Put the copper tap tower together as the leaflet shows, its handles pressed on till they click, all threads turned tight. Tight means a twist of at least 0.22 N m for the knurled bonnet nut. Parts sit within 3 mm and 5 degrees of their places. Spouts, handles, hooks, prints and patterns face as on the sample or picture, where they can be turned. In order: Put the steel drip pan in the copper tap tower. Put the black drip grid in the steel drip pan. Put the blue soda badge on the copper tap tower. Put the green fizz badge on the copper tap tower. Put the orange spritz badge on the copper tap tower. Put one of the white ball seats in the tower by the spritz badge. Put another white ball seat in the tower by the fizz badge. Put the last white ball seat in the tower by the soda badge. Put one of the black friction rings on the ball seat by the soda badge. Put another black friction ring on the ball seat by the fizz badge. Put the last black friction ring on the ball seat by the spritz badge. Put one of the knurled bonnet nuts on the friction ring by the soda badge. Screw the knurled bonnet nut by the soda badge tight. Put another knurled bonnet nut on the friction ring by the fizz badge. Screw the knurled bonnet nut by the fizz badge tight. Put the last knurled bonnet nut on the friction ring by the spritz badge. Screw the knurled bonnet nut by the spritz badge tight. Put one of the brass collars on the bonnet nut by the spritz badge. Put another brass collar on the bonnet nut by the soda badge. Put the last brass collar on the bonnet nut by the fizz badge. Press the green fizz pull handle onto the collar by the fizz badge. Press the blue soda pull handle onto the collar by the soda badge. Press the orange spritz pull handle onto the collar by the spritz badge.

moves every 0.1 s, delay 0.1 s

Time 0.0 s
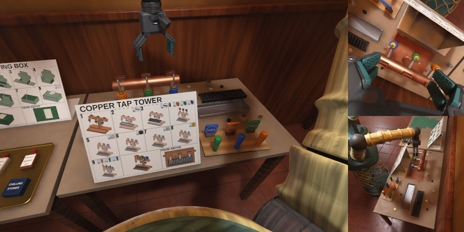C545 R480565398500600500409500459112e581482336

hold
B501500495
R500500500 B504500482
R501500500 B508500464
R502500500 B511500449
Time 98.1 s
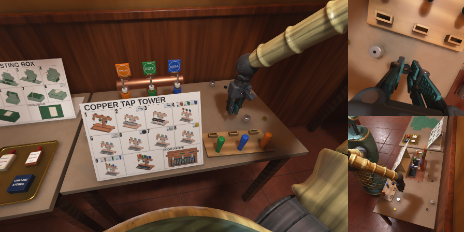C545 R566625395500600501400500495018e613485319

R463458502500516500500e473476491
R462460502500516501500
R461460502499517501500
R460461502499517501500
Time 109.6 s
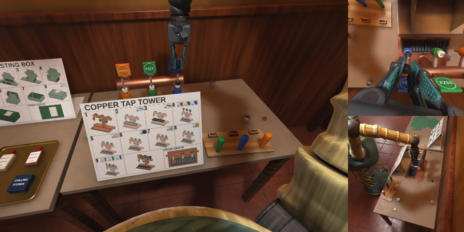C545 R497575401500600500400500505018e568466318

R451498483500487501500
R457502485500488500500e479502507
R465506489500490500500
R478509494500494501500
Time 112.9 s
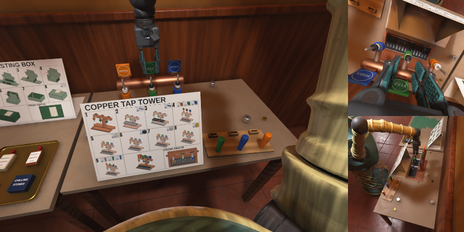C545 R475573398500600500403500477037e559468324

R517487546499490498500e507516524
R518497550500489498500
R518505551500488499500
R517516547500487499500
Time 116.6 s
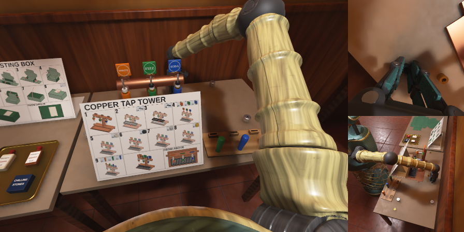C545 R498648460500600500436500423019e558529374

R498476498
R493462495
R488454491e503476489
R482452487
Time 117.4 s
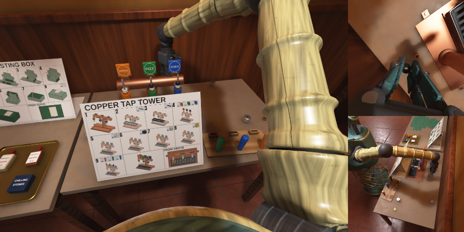C545 R484614450499600501436500424019e556509364

R472459478499500501500e495480487
R471460478e492479486
R471460477e489479485
R471460476500501501500e489479484
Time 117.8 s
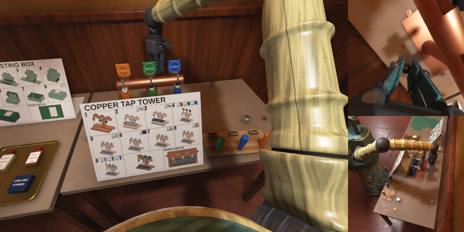C545 R472596440498600500436499424019e553499358

R472461475e490480484
R473462473e491480484
R473463471
R475466466
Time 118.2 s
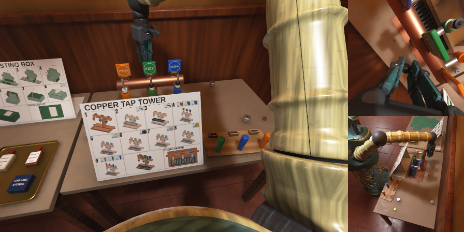C545 R460580428498600501435499424019e549490350

R478471461
R480478456
R482486452499499499500e499482480
R483496450
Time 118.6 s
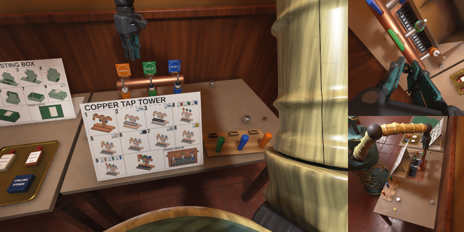C545 R451570410498600501435500424019e547480340

R485505451499499499500
R487511455499499499500
R489515463
R493516477
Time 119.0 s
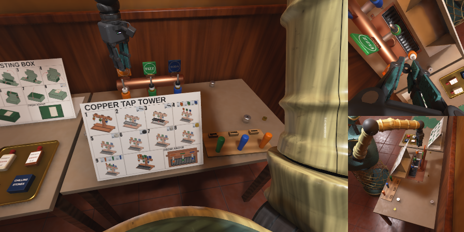C544 R446574390500600501436500423019e544474333

R498515490
R500509498
hold
hold
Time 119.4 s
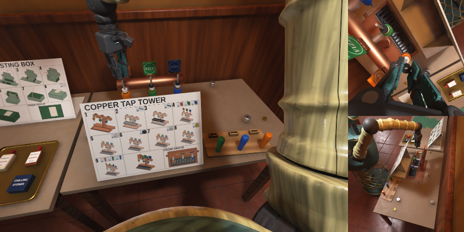C545 R445578388499600500436500423019e544475333

hold
R500504500
R499508500e499504505
R499510500
R500513500
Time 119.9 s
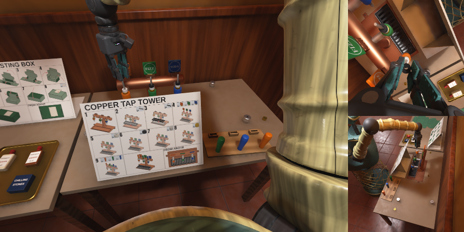C545 R445580388500600500436500423019e543476335

R500519499
R500525499
R500524500
R500517500
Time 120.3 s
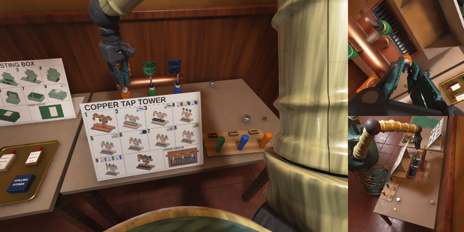C545 R445589388500600500436500423019e541478337

R500508499
hold
hold
hold
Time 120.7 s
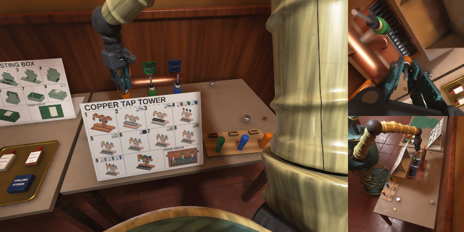C545 R445592388500600500436500423019e540478337

R500500500500500500518
hold
hold
hold
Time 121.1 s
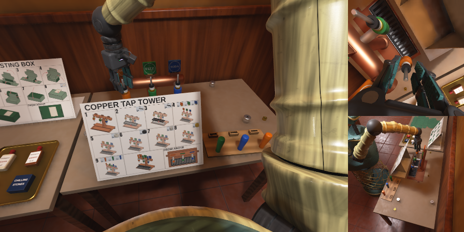C545 R445592388500600500436500423037e540478338

hold
hold
R499488499
R499476499e507495495
R500465500e510493493
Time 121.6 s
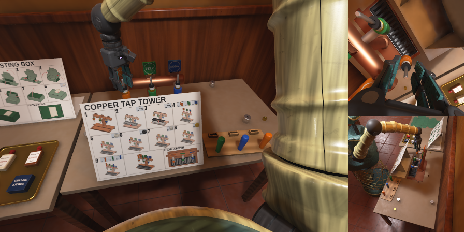C545 R445587387500600500436500423037e542477336

R502462502e511492491
R508466508500502500500e512494492
R516474515500504500516
R526483524499506501500
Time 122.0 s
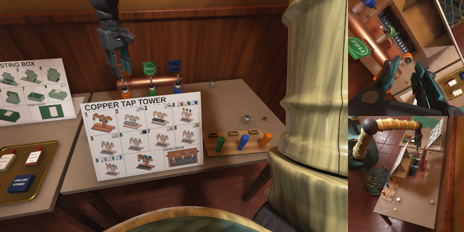C544 R448573391499600500434500425039e547474333

R534489532499508501500
R535493534499508501500e523506506
R534496532499508501500e521507508
R534498532500508500500e519507507
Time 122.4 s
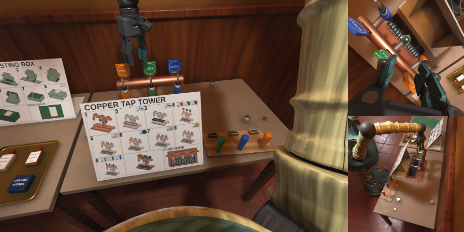C545 R463569405497600498426497433053e557477336

R534499532500508500500e517508507
R535500533500509501500e517509507
R536503534500509501500e516509508
R534507532500508500500e513510509
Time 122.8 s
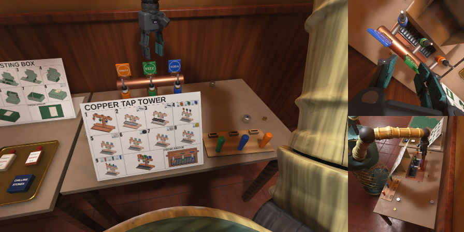C545 R479570420496600498418495444053e565481339

R531511529500508500500
R530516527501508500500
R531519526501508500500
R534524525501508499500
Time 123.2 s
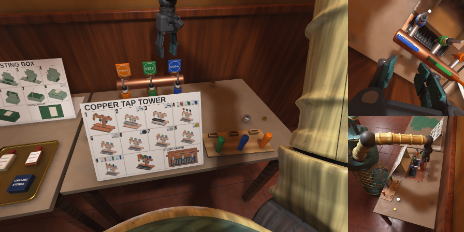C545 R492576433495600499411495454053e569485343

R537529525502508499500e513513510
R538530524502508499500e516515510
R539530523502508499500e515515510
R539531523502508499500
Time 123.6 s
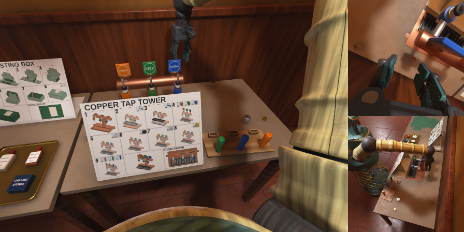C545 R509589444496600502406497465053e575492348

R539532522502508500500
R540531522502507500500
R540530523502507500500
R539530523502508499500e513519511
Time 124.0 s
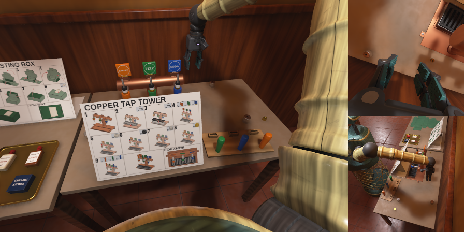C545 R526603454496600504403497476053e581499352

R540531522502508499500
R540531522502508500500
R540530524502507500500
R539529524501507499500
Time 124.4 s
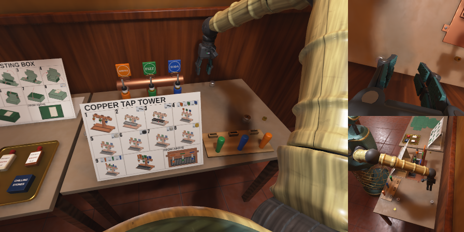C545 R544617464497600507401498487053e586509358

R537528525500507499500e506528515
R532524526498507499500
R527520525496505499500
R518519519496503499500
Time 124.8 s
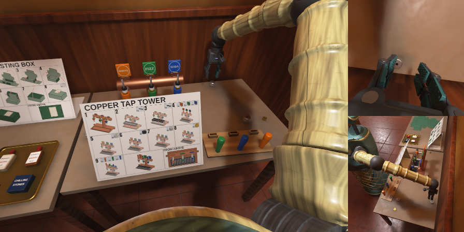C545 R559628476499600503400499497053e586522366

R511520512497502499500
R505517506499502499500
R500512502
R499504500
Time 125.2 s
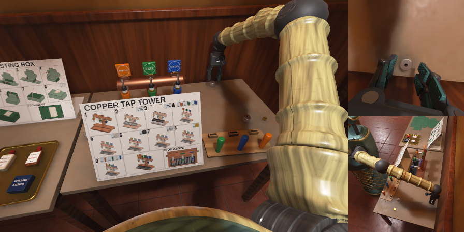C545 R562636479500600500400500500053e583530370

R499500499
hold
hold
hold
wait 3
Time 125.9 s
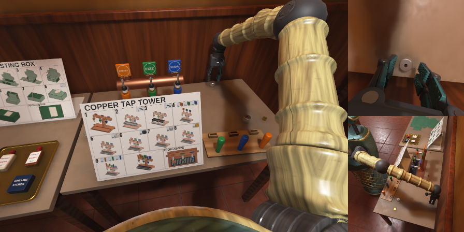C545 R562636479500600500400500500053e583530370

R499498499
hold
hold
hold
R500507500
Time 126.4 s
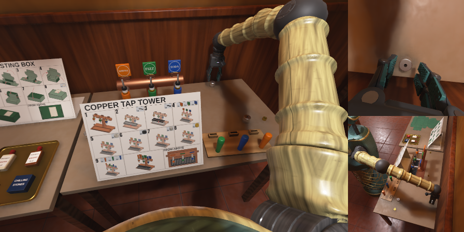C545 R562636479500600500400500500053e583530370

R500514500
R500519500
R499518500
R499516499
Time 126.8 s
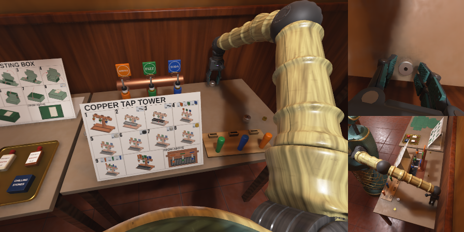C545 R562643479500600500400500500053e582534372

R499513499e502509503
R500507500
hold
hold
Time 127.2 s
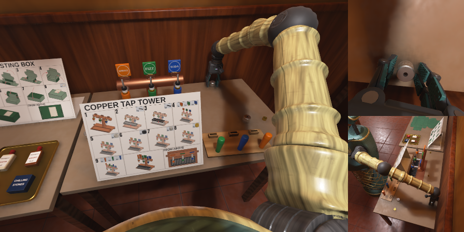C545 R562647479500600500400500500053e582536372

R499499499500500500460
R500499499500500500460
R500499499500500500460
R500499499500500500461
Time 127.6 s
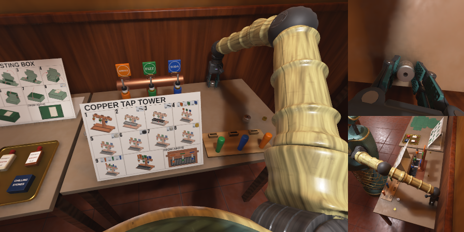C545 R562647479500600500400500500034e583536372

hold
hold
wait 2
R499491500
R498482499
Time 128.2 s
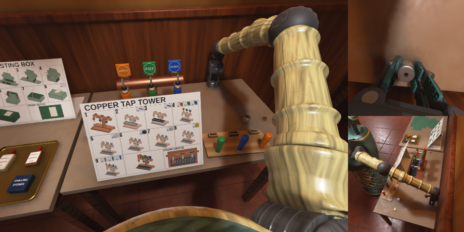C545 R562646479500600500400500500034e583535372

R497471496
R495465492
R490464485
R485465477
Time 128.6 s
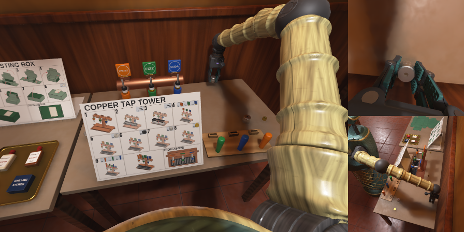C545 R559633476500600501400500500034e584525368

R481467469e508465479
R478467464
R476469462
R474470461
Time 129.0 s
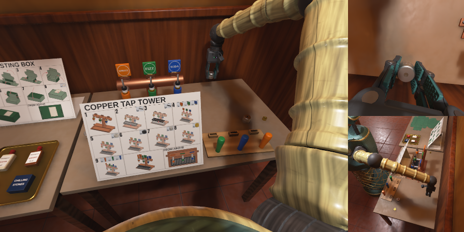C545 R551619461500600501400500500034e587509358

R474470460
R475470460e503469474
R474470460
R474471460
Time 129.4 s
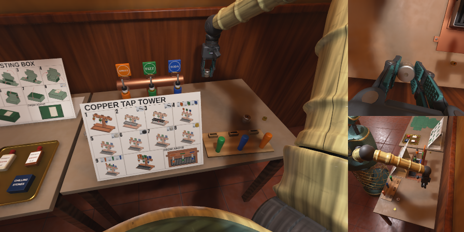C545 R540606444500600501400500500034e587494346

R474470460
R474469460e498475474
R474470461
R474471462498499500500
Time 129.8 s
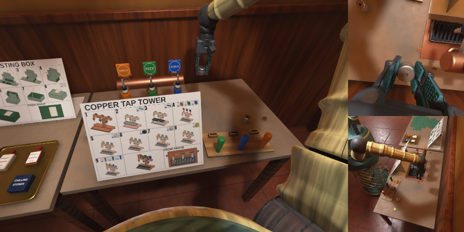C545 R529593427500600501400500500034e586482334

R472471462
R472471463499500500500e494480476
R472473467e494483478
R472475471e491485481
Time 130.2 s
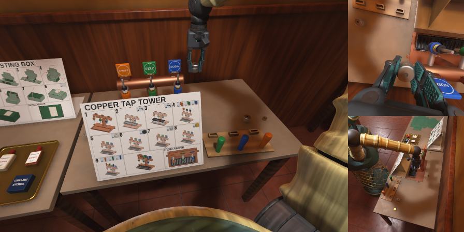C544 R518581411500600500400500499034e583473323

R470478474e488486484
R468481475e486487486
R471487479500500500500e486490490
R477494484
